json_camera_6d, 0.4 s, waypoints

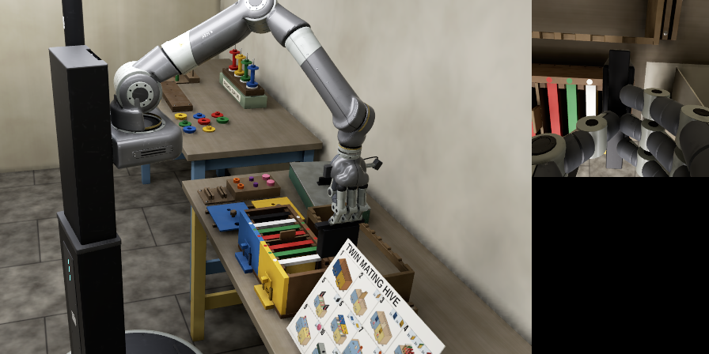R 201 101 1624, -5 90 44, 35 43 -83, 0, tips 0 -12 176, 30 8 178, 0 8 177, -30 8 178. Base. Camera 1083, 6 -90 -44
{"arm": {"position": [0.201, 0.101, 1.624], "rotation": [0.935, -0.109, 0.338, 0.351, 0.427, -0.833], "gripper": 0.000, "thumb": [0.000, -0.012, 0.176], "index": [0.030, 0.008, 0.178], "middle": [0.000, 0.008, 0.177], "ring": [-0.030, 0.008, 0.178]}, "base": [0.000, 0.000, 0.000]}

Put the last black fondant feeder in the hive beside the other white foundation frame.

{"arm": {"position": [0.130, 0.113, 1.610], "rotation": [0.932, -0.103, 0.349, 0.358, 0.432, -0.828], "gripper": 0.001, "thumb": [0.000, 0.010, 0.163], "index": [0.030, -0.004, 0.172], "middle": [0.000, -0.002, 0.172], "ring": [-0.030, -0.005, 0.172]}, "base": [0.001, 0.000, 0.000]}
